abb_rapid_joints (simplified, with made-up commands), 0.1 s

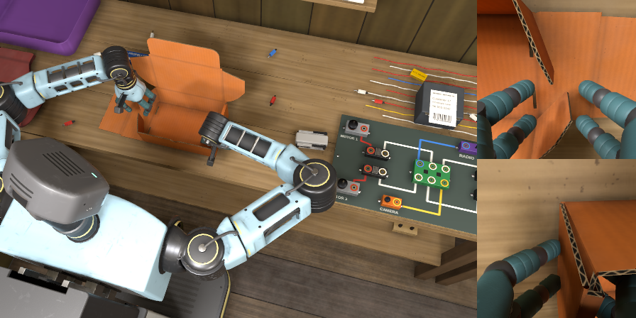R joints 90 48 -106 119 -114 66 166, 464 -131 29, 31 10 -95, -2 100 10, 6, tips 19 -3 131, 19 19 130, -19 19 130, -19 -2 130. L joints 80 37 -82 96 -100 92 148, 495 137 72, 3 0 -100, 0 100 0, 38, tips 19 27 131, 19 -27 131, -19 -27 131, -19 27 131. Torso joints 614. Base. Camera -65 -378 1181, 38 14 -91, 26 -96 -4
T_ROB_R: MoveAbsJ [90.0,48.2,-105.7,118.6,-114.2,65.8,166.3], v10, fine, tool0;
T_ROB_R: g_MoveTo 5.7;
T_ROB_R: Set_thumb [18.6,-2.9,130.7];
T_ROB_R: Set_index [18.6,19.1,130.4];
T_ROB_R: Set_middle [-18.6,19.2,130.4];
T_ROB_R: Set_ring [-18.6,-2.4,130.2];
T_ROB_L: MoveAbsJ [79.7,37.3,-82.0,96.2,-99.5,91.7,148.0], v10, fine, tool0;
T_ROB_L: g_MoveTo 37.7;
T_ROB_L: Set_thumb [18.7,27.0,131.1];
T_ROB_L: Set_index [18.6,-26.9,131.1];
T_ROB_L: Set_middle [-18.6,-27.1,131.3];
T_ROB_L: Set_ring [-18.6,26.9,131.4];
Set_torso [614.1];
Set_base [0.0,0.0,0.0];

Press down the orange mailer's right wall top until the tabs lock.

T_ROB_R: MoveAbsJ [90.0,48.2,-105.7,118.7,-114.3,65.7,166.3], v10, fine, tool0;
T_ROB_R: g_MoveTo 0.0;
T_ROB_R: Set_thumb [18.6,0.9,128.7];
T_ROB_R: Set_index [18.6,13.2,128.5];
T_ROB_R: Set_middle [-18.6,11.8,128.0];
T_ROB_R: Set_ring [-18.6,3.7,127.1];
T_ROB_L: MoveAbsJ [76.4,36.9,-83.9,95.1,-102.7,87.8,147.6], v200, fine, tool0;
T_ROB_L: g_MoveTo 38.0;
T_ROB_L: Set_thumb [18.7,27.5,131.6];
T_ROB_L: Set_index [18.6,-27.1,131.1];
T_ROB_L: Set_middle [-18.6,-26.7,131.3];
T_ROB_L: Set_ring [-18.6,28.0,131.2];
Set_base [0.0,0.1,0.0];
